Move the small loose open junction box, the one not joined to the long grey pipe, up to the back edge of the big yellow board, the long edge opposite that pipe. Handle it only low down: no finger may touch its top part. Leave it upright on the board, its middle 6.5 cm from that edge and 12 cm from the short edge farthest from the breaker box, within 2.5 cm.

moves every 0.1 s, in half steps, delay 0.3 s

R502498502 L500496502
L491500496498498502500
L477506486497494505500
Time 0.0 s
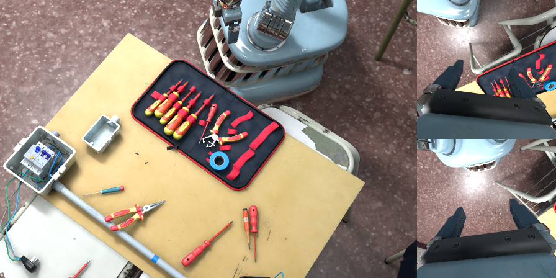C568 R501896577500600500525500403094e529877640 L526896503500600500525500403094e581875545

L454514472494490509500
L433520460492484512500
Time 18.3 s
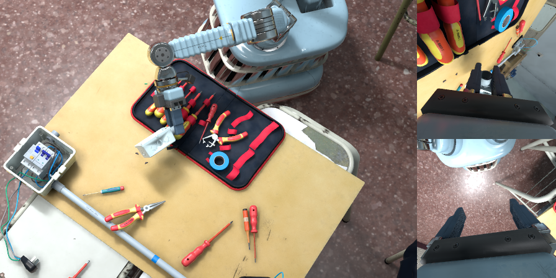C568 R501896576500600500525500403094e529877640 L491916425520559422552426457024e552892503

L610502491522480528500
L608502492522480528500
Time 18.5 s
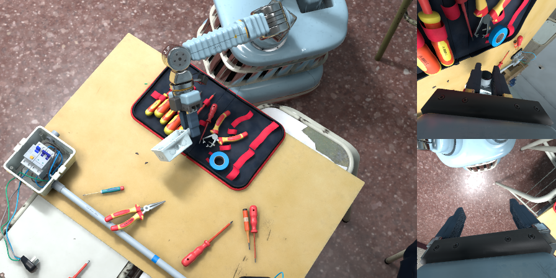C568 R501896576500600500525500403094e529877640 L502917423519567428561435456024e560889506

L606504492521482527500
L608502492521482527500
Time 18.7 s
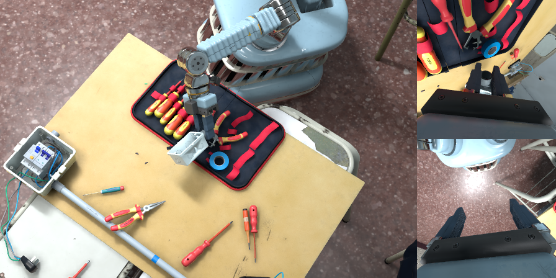C568 R501896576500600500525500403094e529877640 L512918422516573434570444455024e566886510

L609502494522482528500
L606500492522482528500
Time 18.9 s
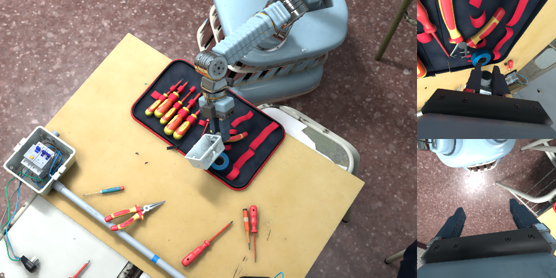C568 R501895576500600500525500403094e529877640 L523918421513579441578455456024e570883514

L606500492521482527500
L608502492521480527500
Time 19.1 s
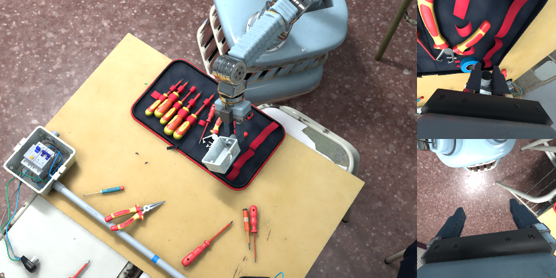C568 R501896576500600500525500403094e529877640 L534919420509585447584465458024e573882516

L608502492521480527500
L608504492521482527500
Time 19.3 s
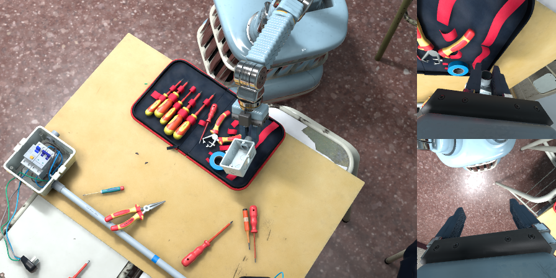C568 R501895576500600500525500403094e529877640 L544920420503589454589477461024e575881518

L608506490521482527500
L610508490519482525500
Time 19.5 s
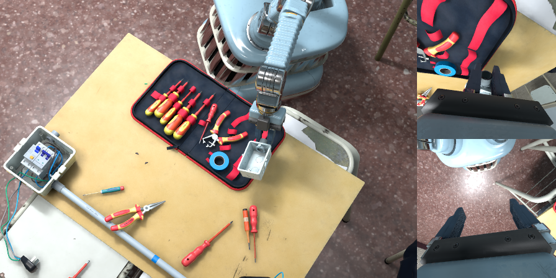C568 R501896576500600500525500403094e528877640 L555920419498592461593488466024e577882517

L608512490517484523500
L602524491511490514500
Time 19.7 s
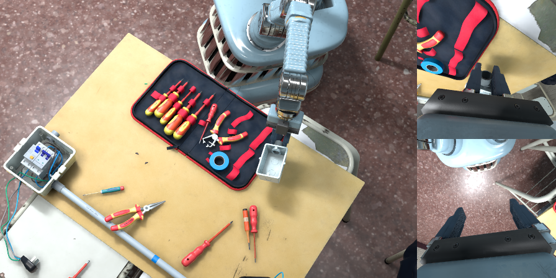C568 R501895576500600500525500403094e528877640 L565921417492594468596499471023e578883514

L594534491505496507500e536530465
L574534492e530520478
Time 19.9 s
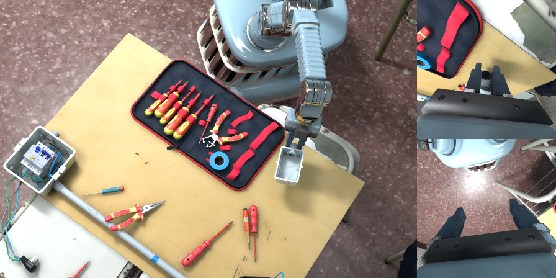C568 R501896576500600500525500403094e528877640 L576922416485595474597509478023e579886509

L556526494
L528510497
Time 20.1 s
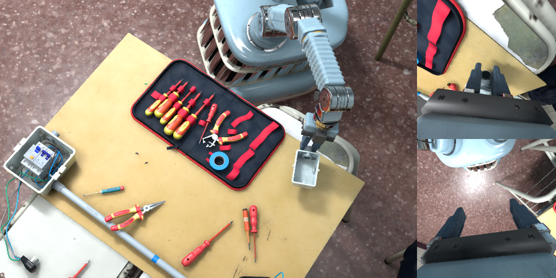C568 R501895576500600500525500403094e528877640 L586924415480595478597516482023e582890504

hold
hold
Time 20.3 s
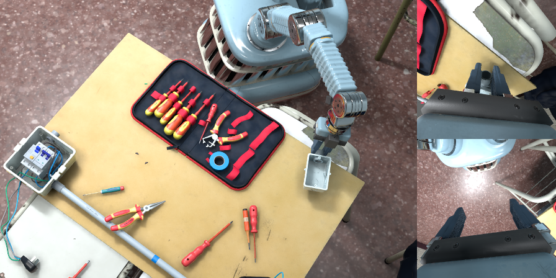C568 R501895576500600500525500403094e528877640 L594928414479595479597517482023e586892501

L500496502
hold
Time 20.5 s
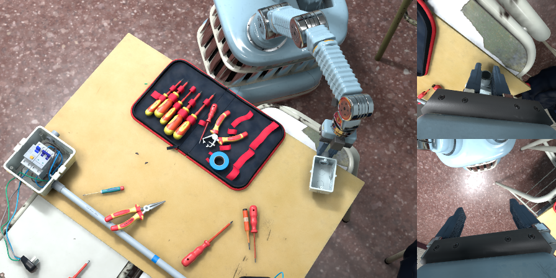C568 R501895576500600500525500403094e528877640 L598930413479595479597517482023e587893500

hold
hold
L498496502
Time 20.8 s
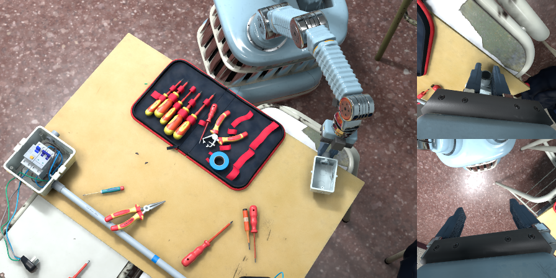C568 R501895576500600500525500403094e528877640 L598930413479595479597517482023e587893500

hold
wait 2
L500502502
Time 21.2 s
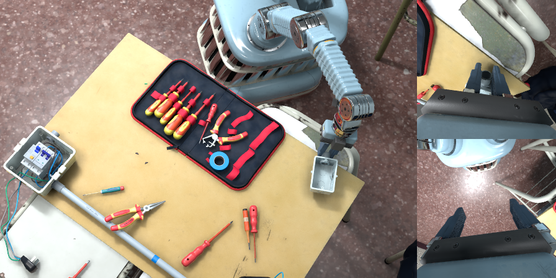C568 R501895576500600500525500403094e528877640 L598930413479595479597517482023e587893500

L500508502
L498514502500498500500
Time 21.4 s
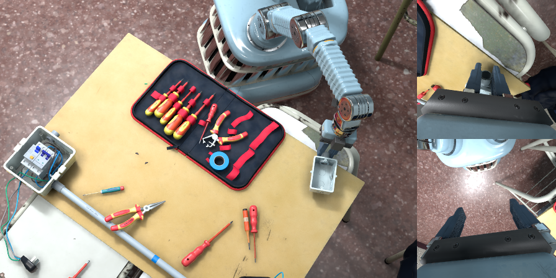C568 R501896576500600500525500403094e528877640 L598930413479595479597517482023e587893500

L499518504
L498516502
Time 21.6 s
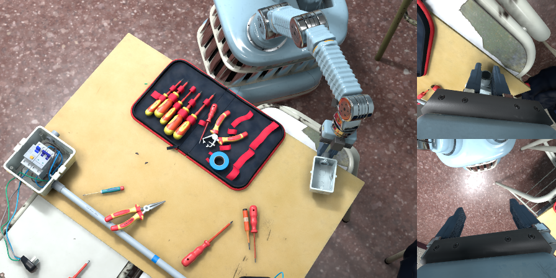C568 R501895576500600500525500403094e528877640 L598931413479595478597517482023e587893501

L500512502
L500504502
